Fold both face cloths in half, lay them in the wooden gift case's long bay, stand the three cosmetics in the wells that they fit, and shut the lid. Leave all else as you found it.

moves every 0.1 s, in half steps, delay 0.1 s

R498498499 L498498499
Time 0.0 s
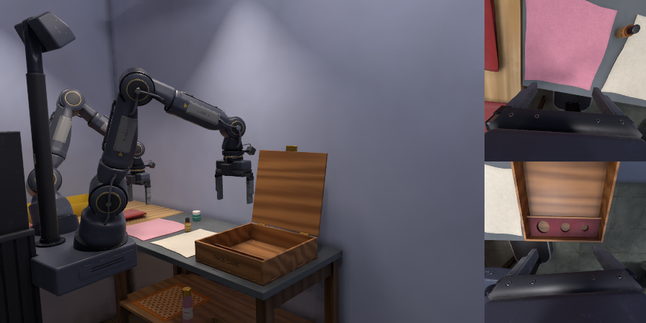C507 R492565550500600500580500439110e427475519 L386588657500600500579500439110e330479635

B501495495
B503482484
B506466472
B507458465
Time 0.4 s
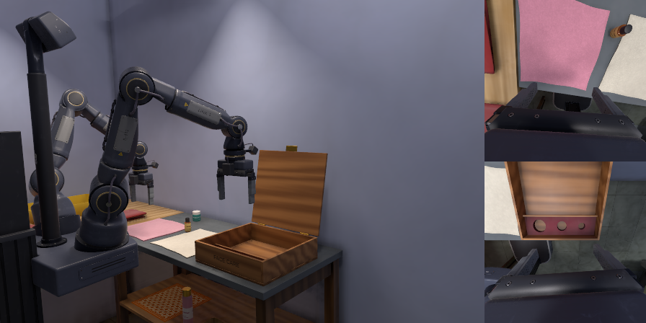C507 R495565544500600500578499437110e429475517 L393588654500600500578499437110e334479634

B507461467
B505473476
hold
hold
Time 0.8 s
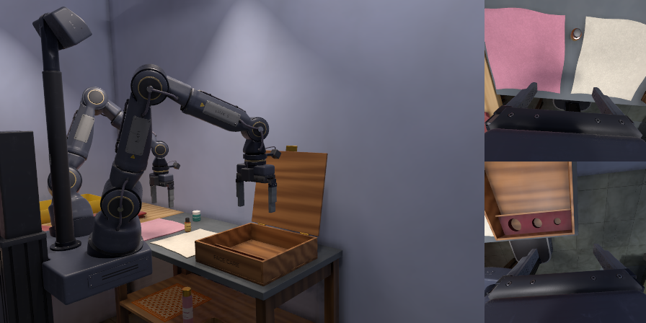C507 R508566524499600500572501431110e439475502 L415587642499600500572501431110e355479628

hold
hold
hold
R498500499
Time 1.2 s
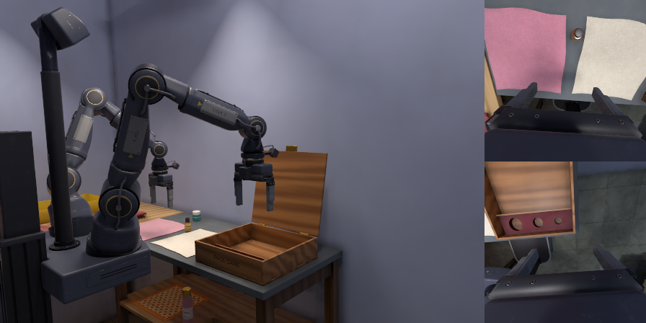C507 R507565525500600500572500431110e439475502 L414588643500600500572500431110e355479627

L497500500
hold
hold
hold
R493500509500496500500 L498500503500504500500
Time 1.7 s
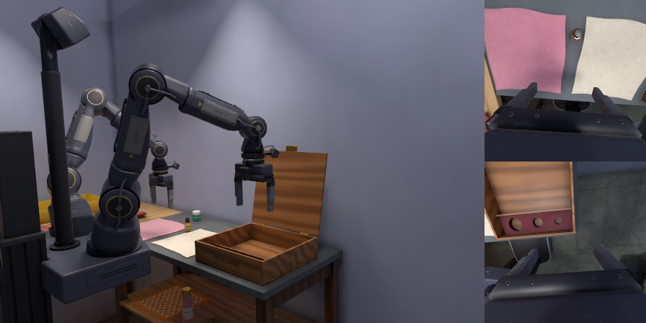C507 R507565525500600500572500431110e439475502 L414588643500600500572500431110e355479627

R484502523500492500495 L495502509500508500495
R472506549500484500500 L491504518500514500500
R462510569500478500491 L490508525500522500491
R452514584500472500500 L488510531500528500500
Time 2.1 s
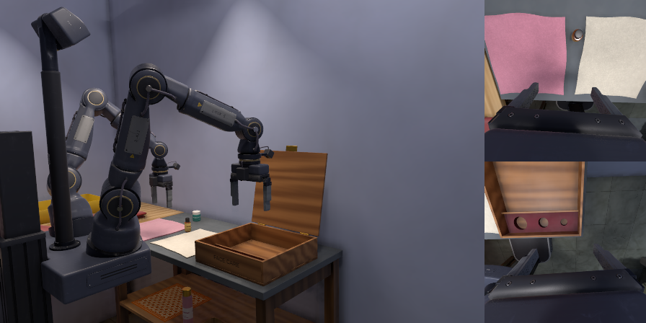C507 R504566532500600500578500437110e439475502 L413588646500600500567500425101e355480629

R448516594500470500487 L486510535500530500495
R448516594500470500500 L486510535500530500500
R448516594501470498495 L487510536501532498495
R445516597503468500500 L487512536501532498500
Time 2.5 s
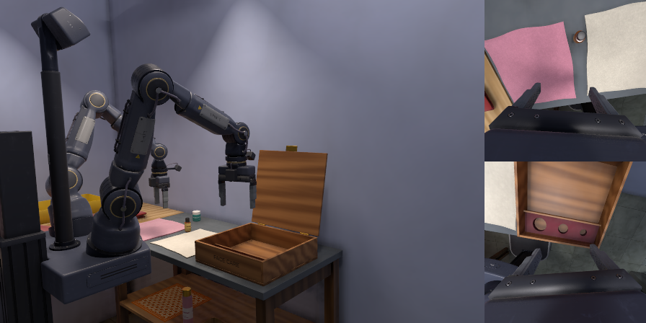C507 R493570552500600499589500455091e441475504 L411591653500600500549500413091e354482633

R445516597502468501496 L487510536500532500496
R448516596500470500500 L487510536500532500500
R447518598500470500495 L486510537500530500495
R448516594502470501500 L486512535500530500500
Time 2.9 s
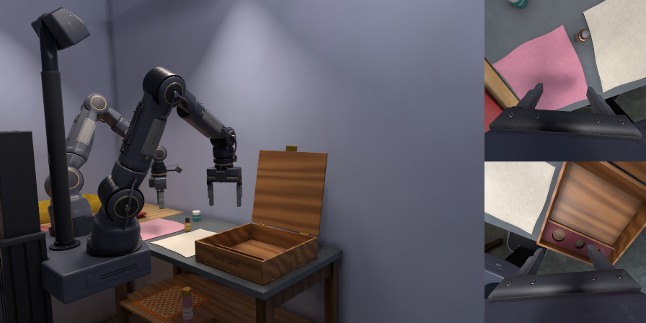C507 R482574572500600499597500477082e448477511 L408593661500600500527500404082e353485637

R446516595502468501495 L489510534500530500496
R446516595500468500500 L487510536500532500500
R446516595501468498496 L487510536501532498495
R448516594503470500500 L489512534501530498500
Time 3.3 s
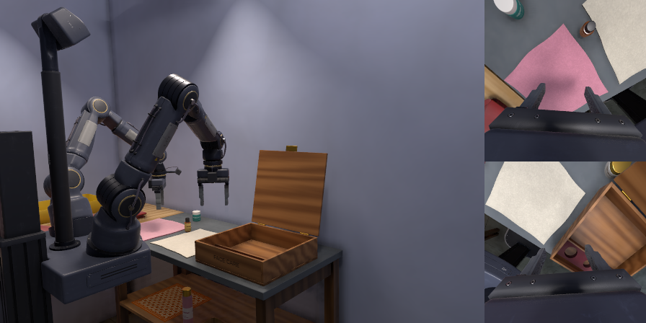C507 R472578593500600499600500500073e455481524 L406596669500600500504500400073e352488641

R446516595502468501495 L487510536500530500496
R448516594500470500500 L487510536500530500500
R448516594500470500496e513538584 L489510534500532500495
R448516594503470500500 L487510533500532500500
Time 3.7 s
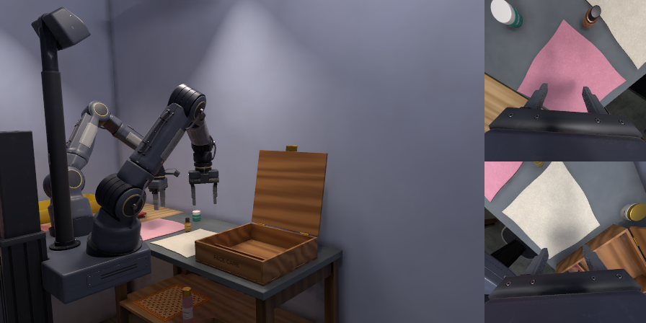C507 R461581613500600499597500522064e459487541 L404599677500600499481500402064e350491646

R449518595503468500495 L489510534501530498496
R449516595502468501500 L489510534501530498500
R448516594500470500496 L487510536500530500495
R449516592501470498500 L489510534500530500500
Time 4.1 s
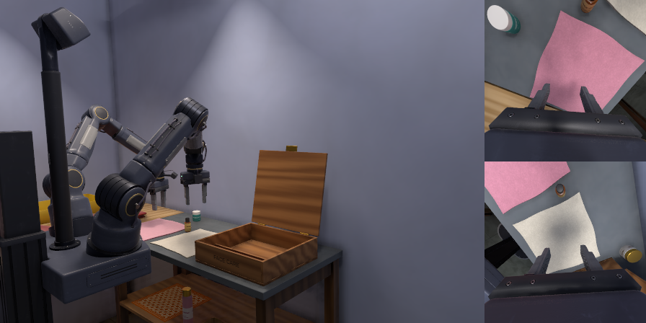C507 R450585634499600499590501544055e459496560 L401601685500600499459500409055e348495650

R448518594503468500496 L489510534502532501496
R450522593502470501500 L487512536502530501500
R451528589502474501497 L487516536501528498500
R456540580501478498500 L486520537501522498500
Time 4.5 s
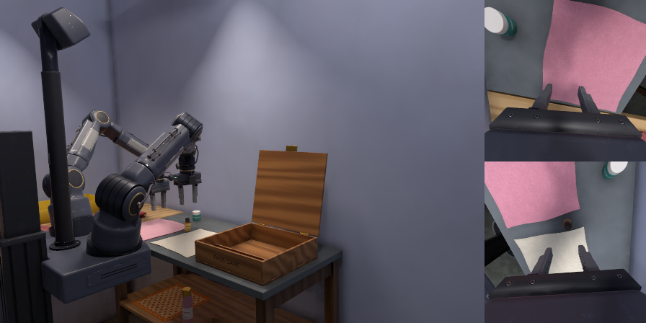C507 R439590654499600499578501563048e452507578 L399604693500600499440499420051e347499654

R460552571501482498500 L486524537500518500497
R470564558503488500500 L489528537500512500500
R475572549503494500500 L488530539
R481574538 L489530537502502501500
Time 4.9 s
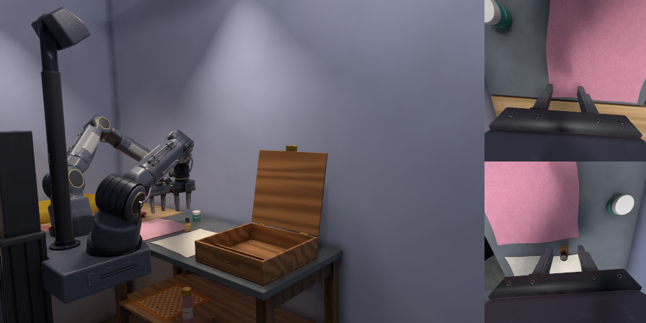C507 R431602669500600499570501572048e442522592 L396610701500600499431500428048e346506659

R481570531 L490528533
R488552521 L493522522
R492532514 L495514514501500498500
R496514505
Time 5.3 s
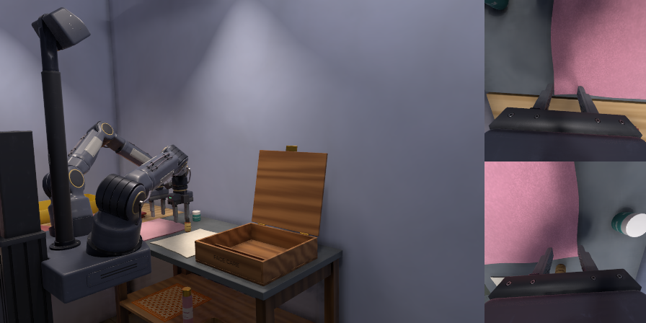C507 R428615675500600500570500572048e435536599 L394616708500600499430499428048e347512663

R498504499 L500500500
hold
L500498497
hold
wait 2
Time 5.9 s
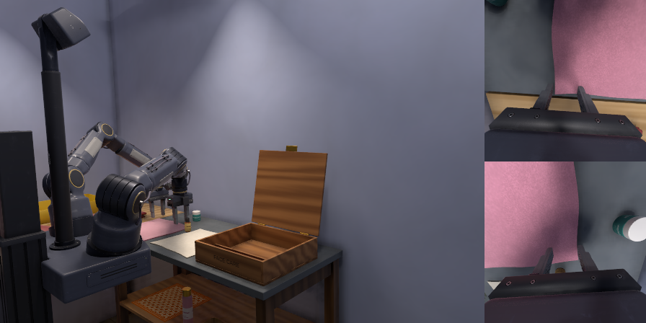C507 R428616676500600500570500572048e434538600 L394616708500600500430500428048e347513663

hold
R501496496500498500500 L501496496
R501496493
L501496496
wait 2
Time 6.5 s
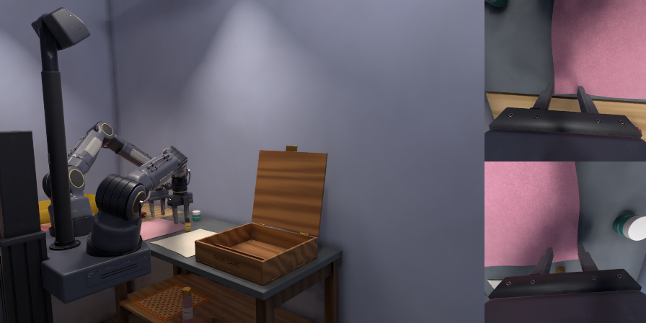C507 R428616675500600500569500572048e434537599 L394616708500600500430500428048e347513663

R502498497
R515502494 L500502503500498500500
R527508488500498500500 L499508507500496500500
R527516488500496500500 L499514507502496501500
R519520492 L499518504502496501500
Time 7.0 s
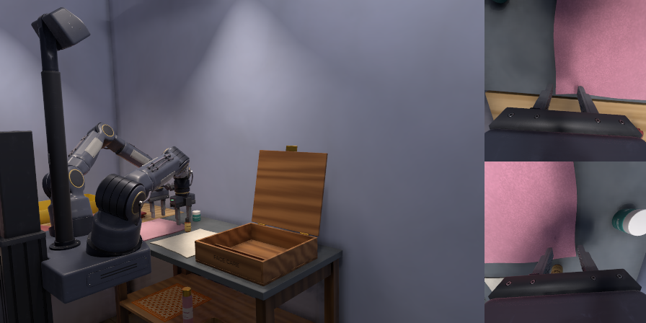C507 R431617674500600500569500573048e436537599 L394617709500600500432500427048e347514664

R509522495 L502520501500498500500
R502518497 L500518500
R500512497 L500512497
R500508497 L500508497
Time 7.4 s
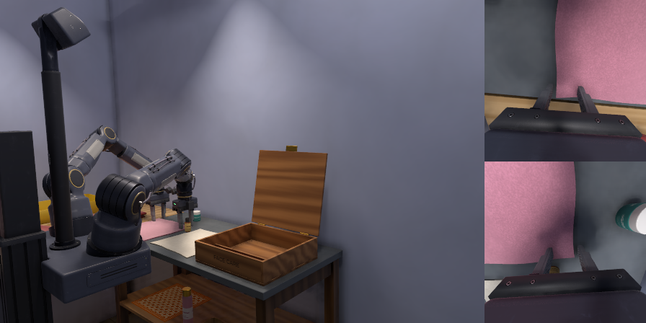C507 R433621674500600500568500573048e438539599 L394621710500600500433500426048e349517665

hold
R500506497500500500460 L500504497500500500460
R500506497500500500460 L500504497500500500460
R500506497501500498460 L500504497500500500460
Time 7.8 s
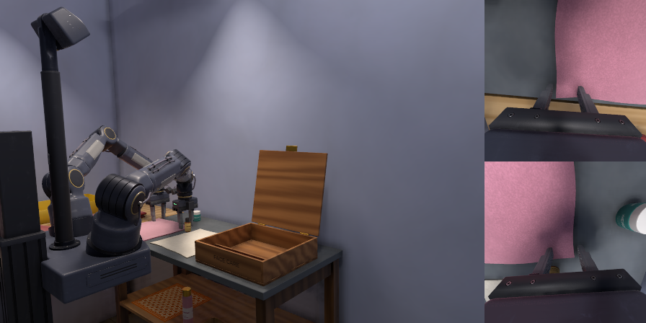C507 R433621674499600499568501573048e438540599 L394621710500600499433499426048e349517665

hold
R503504502504500498490 L503504502504500498490
R508504503503500500490 L503504502504500498490
R508504503501500498494 L503504502501500498495
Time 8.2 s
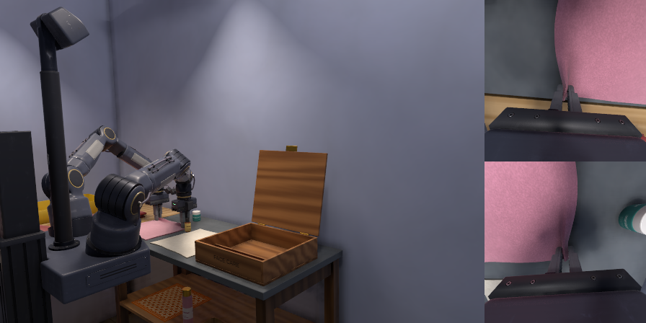C507 R432621673499600499568501574009e438540599 L394621709499600499433499426009e349517665

hold
R501506496501500498492 L501504498503500500494
L498504493502500501490
L503504500501500498494
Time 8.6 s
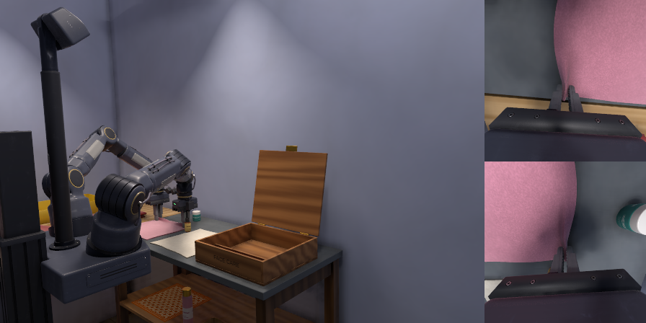C507 R433621674499600500568501574005e438540599 L394621709499600500433499426006e349517665

hold
R502504497 L498506496500500500494
L498506496500500500494
L500504497500500500495
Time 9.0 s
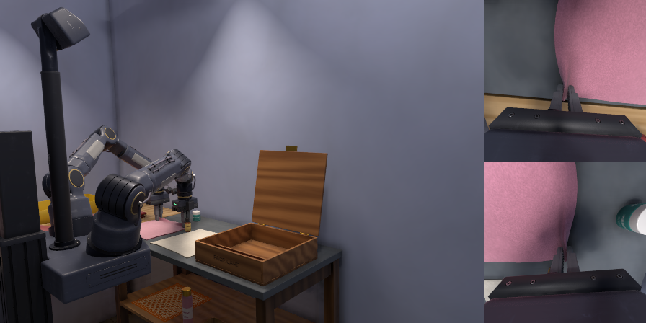C507 R433621674499600500568501574006e438540599 L394621710499600499433499426006e349517665

hold
hold
hold
R501506498 L501504498503500500490
hold
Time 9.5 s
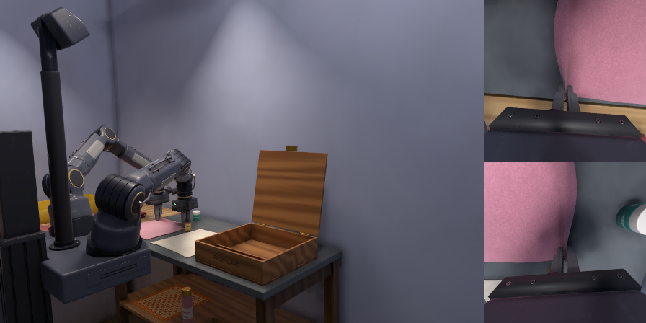C507 R433621674499600500568500574006e438540599 L394621710499600499433499426005e349517665

hold
hold
R502504497
hold
hold
R502506497
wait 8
R502504497
hold
R501506498
hold
hold
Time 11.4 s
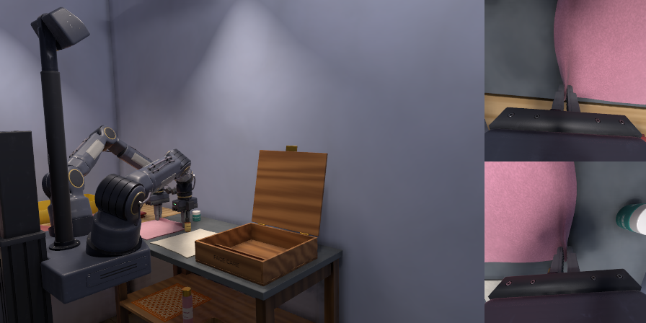C507 R433621674499600500568501574006e438540599 L394621710499600500433499426004e349517665

hold
L501506498
hold
R502504497 L501504498
hold
R502506497
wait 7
R501492496 L500494497
R496478492 L495478494501502498500
R488450483502500497500 L488450483502502497500
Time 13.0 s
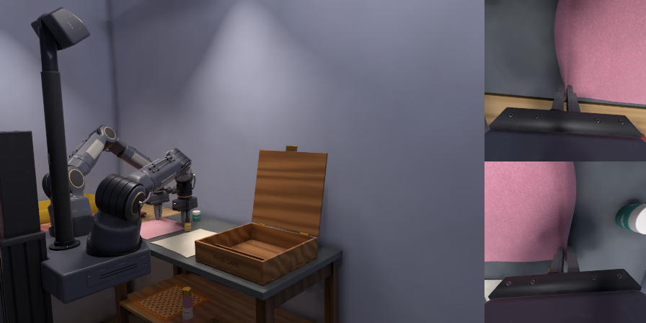C507 R433620674499600500568500573006e438539599 L394621710499600500433500426004e349516665

R476426472505498494500 L476426472505500494500
R462420458513500487500 L463420456511500489500
R450434444518500483500 L452434445518500483500
R442458432522500479500 L442458435523500480500
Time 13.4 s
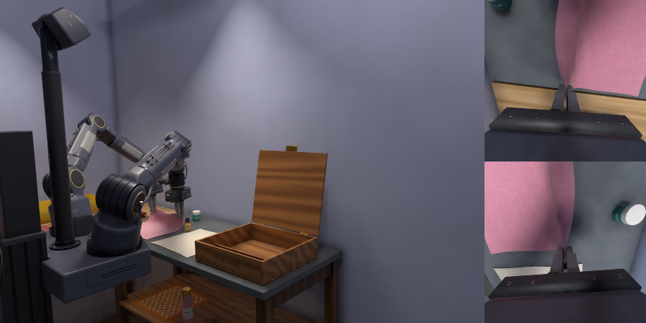C507 R427607667506600506567491573006e440523593 L388607703506600506432509427004e341503658

R436484425526500477500 L437484428526500477500
R435512424527500475500e433426469 L435512427527500475500
R442530432524500478500e418452485 L440530433526500477500
R456538448518500483500 L458538447519500482500
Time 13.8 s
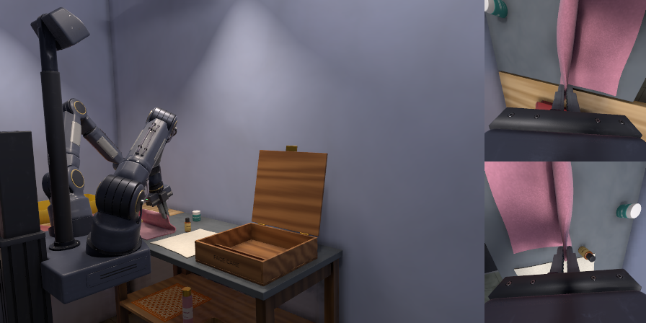C507 R414605653523594525564466569006e430502584 L375605689522594525436533431004e327488643

R471536462513500487500 L473536459514500485500
R478536470511500489500 L480534470511500489500e560504511
R480534474510500490500 L482530478510500490500e551512519
R486528482509500492500 L483526487511500493500e536518523
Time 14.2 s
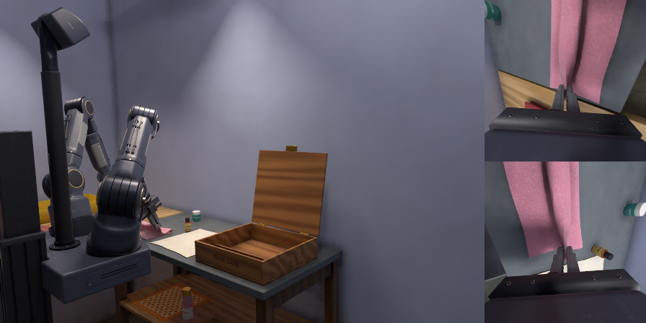C507 R407613645532588534559453566006e414498584 L369613681532589534440546435004e335486641

R493518489 L492516491e524516518
L496506495e508508509
Le503504502
hold
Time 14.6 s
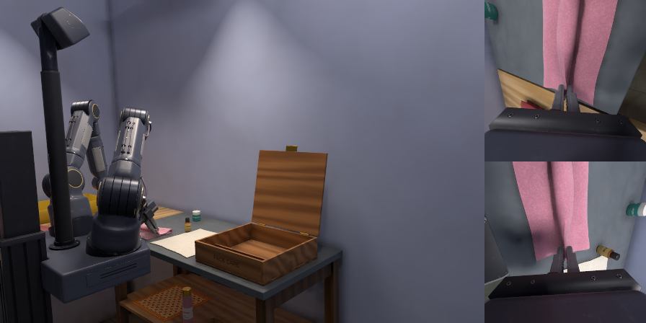C507 R406616644534587537558450564006e406499585 L367616680534587537441550436004e340488644

L501498498501500498500
hold
hold
R480500474 L485500481
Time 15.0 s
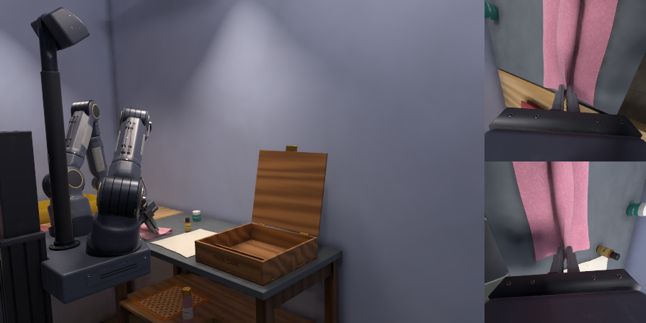C507 R406616644534587537558450564006e406499585 L367616680534586537442551436004e340489644

R462502455 L470502464
R462502455501500498500 L469502465
R475502470501500498518 L480502477500500500520
R488502483500500500500 L491500488
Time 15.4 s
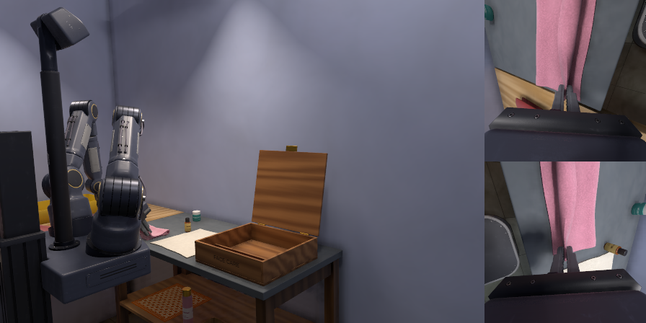C507 R399617637534586537558449564006e401498583 L362617674535586537442551437004e339488644

hold
hold
hold
hold
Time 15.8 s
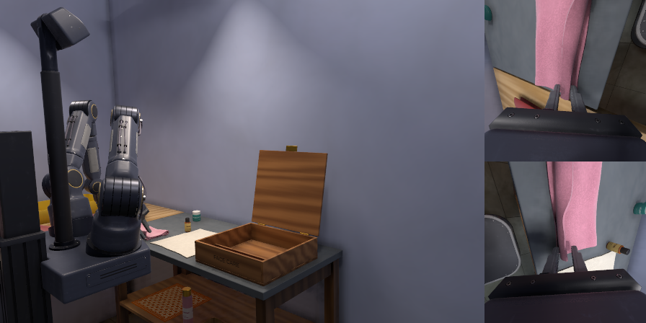C507 R398617635534586537558450564024e399498583 L361617673534586537442550436024e339488644

R500496497 L498498496
R495488494499500502500 L496488492499500502500
R494476488498500503500 L494474488498500503500
R500456480495502506500 L502454478495500506500
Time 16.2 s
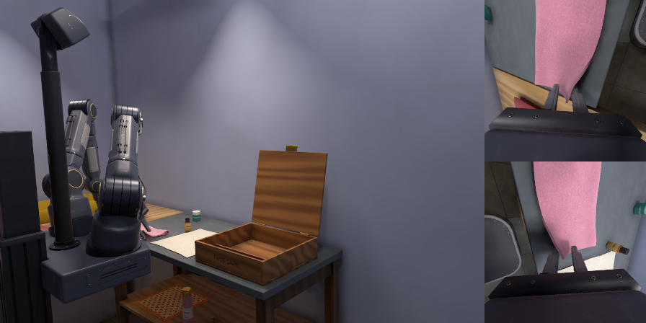C507 R397615635534587536558451564024e400497582 L360616673534587536441550436024e338488643

R514442475493502509504 L515442474490500510504
R550450475489502511500 L551448474489502511500
R583470481489502511507 L586468481489502511507
R603480488489502511500 L606480484489502511500
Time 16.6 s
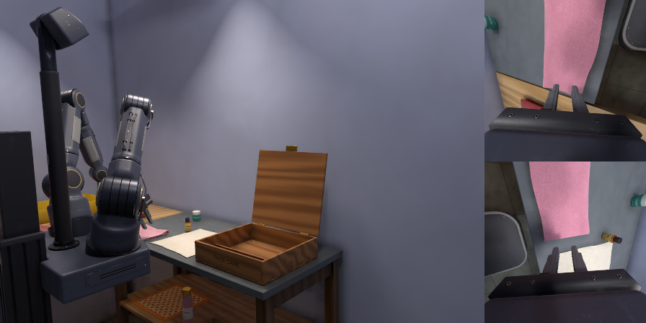C507 R404605630528591530562459566024e412489576 L367605668528591530438541434029e333479630

R604482487489502511504 L606480484489502511500
R603480484489502511500 L606480481489502511500
R602480486489502511500 L605480482489502511505
R601480487488502509500 L603480484490502510500
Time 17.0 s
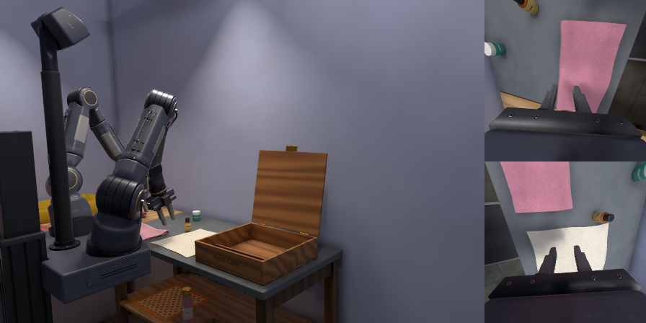C507 R426602628520595522566470568034e433487568 L390602665520596522434530431036e345478628

R599480486488502509506 L606480484488502509503
R602480486489502511500 L606480484488502509500
R604480487489500511500 L606480484489502511503
R602480486490500510500 L603480484489502511500
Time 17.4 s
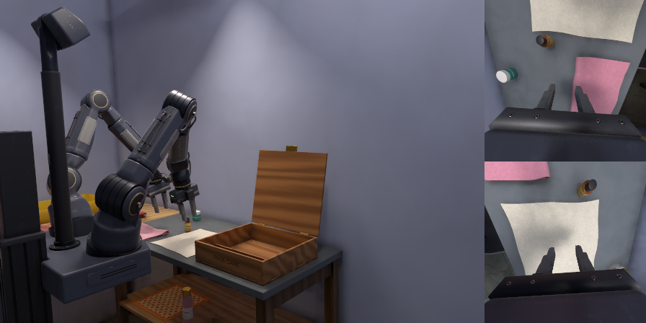C507 R448598625513598514569481569040e450489559 L412598662513598514431519430042e357481629

R599480486490502510505 L603480484490502510503
R599480486490502510500 L603480484490502510500
R599486486489502511500 L605484482488502509500
R591508487490502510500 L592506485489502507500
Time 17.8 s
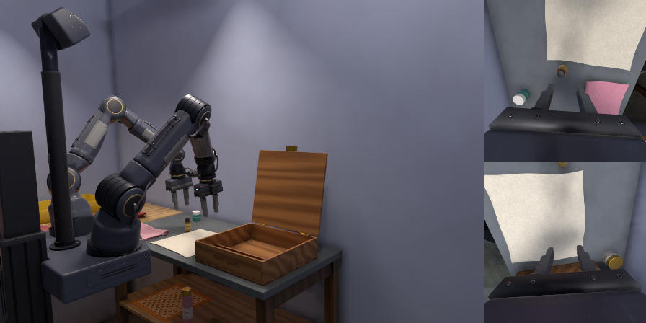C507 R469594623505600506571492570045e462494553 L435594659504600505429507430045e371487631

R580532491492502507500 L581532490492502507500
R552560495495500504500 L553560493496502505500
R528578496497500500503 L529578495499500502503
R511584496 L511584499
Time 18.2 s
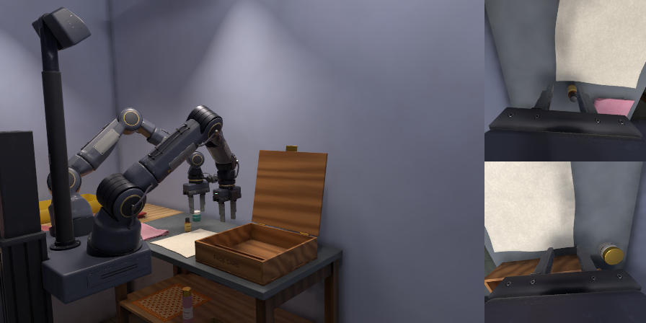C507 R484603621500600500572500570045e470502554 L450602657499600500428500431045e387499633

R507576498 L506578499
R504560498 L503560500
R503536500e514528508 L503536500
R498516499500500500500e510518503 L498516499
